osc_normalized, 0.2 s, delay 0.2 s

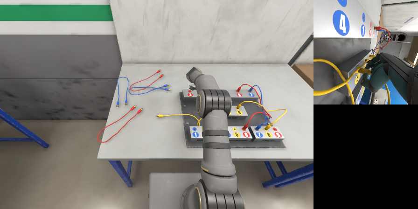R 489 -162 62, -68 -18 -71, 25 -97 2, 1, tips 10 31 88, 15 50 92, 5 38 53. Base. Head 0 50. Camera 14 158 652, 64 0 -77, 0 -100 0

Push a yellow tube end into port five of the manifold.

[0.007, 0.009, 0.000, 0.000, 0.000, 0.000, 1.00, 0.000, 0.000, 0.000, 0.000, 0.000, 0.000, 0.000, 0.000, 0.000, 0.000, 0.000, 0.000, 0.000, 0.000]
